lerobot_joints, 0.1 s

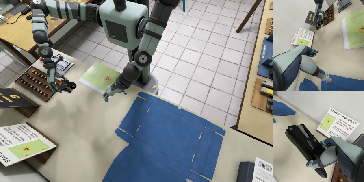R joints 118 50 61 107 38 -1 -30, 545 -143 935, -7 42 -90, 99 14 -1, 63, tips 13 3 105, 16 81 106, 3 76 106, -11 77 102. L joints 162 20 -5 115 -17 -26 -54, 473 202 995, 0 1 -100, -64 77 0, 81, tips 12 10 103, 17 -89 104, 3 -89 105, -10 -90 103. Torso joints 659. Base. Camera 680 482 1606, -39 -28 -87, -48 87 -6
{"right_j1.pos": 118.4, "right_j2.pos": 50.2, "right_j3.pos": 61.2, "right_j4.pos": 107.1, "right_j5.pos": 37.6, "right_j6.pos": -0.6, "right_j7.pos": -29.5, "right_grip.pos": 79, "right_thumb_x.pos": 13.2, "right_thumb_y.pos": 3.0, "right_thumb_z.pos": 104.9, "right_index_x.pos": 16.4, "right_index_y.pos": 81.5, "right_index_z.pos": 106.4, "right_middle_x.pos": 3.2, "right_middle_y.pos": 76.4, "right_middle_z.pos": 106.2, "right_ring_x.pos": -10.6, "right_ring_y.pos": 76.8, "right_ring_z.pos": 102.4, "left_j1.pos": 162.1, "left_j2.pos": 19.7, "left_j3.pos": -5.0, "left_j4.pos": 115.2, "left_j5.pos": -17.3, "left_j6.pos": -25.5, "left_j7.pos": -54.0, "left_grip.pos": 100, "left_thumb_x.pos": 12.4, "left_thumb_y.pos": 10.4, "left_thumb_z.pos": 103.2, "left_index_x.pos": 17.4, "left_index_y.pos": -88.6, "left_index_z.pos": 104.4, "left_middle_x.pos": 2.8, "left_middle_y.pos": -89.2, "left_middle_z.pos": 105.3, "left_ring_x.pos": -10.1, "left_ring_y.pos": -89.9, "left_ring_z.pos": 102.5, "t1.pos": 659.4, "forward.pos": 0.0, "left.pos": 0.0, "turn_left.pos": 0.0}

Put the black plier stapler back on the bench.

{"right_j1.pos": 116.7, "right_j2.pos": 39.8, "right_j3.pos": 58.7, "right_j4.pos": 95.8, "right_j5.pos": 39.3, "right_j6.pos": 1.0, "right_j7.pos": -31.5, "right_grip.pos": 60, "right_thumb_x.pos": 15.2, "right_thumb_y.pos": 34.0, "right_thumb_z.pos": 100.9, "right_index_x.pos": 16.1, "right_index_y.pos": 72.4, "right_index_z.pos": 107.5, "right_middle_x.pos": 3.2, "right_middle_y.pos": 69.5, "right_middle_z.pos": 105.3, "right_ring_x.pos": -10.1, "right_ring_y.pos": 71.9, "right_ring_z.pos": 102.5, "left_j1.pos": 162.3, "left_j2.pos": 19.7, "left_j3.pos": -5.1, "left_j4.pos": 115.5, "left_j5.pos": -17.3, "left_j6.pos": -25.5, "left_j7.pos": -54.0, "left_grip.pos": 100, "left_thumb_x.pos": 12.5, "left_thumb_y.pos": 10.7, "left_thumb_z.pos": 103.5, "left_index_x.pos": 17.4, "left_index_y.pos": -88.8, "left_index_z.pos": 104.4, "left_middle_x.pos": 2.9, "left_middle_y.pos": -89.4, "left_middle_z.pos": 105.3, "left_ring_x.pos": -10.0, "left_ring_y.pos": -89.9, "left_ring_z.pos": 102.5, "t1.pos": 659.4, "forward.pos": 0.0, "left.pos": 0.1, "turn_left.pos": 0.0}
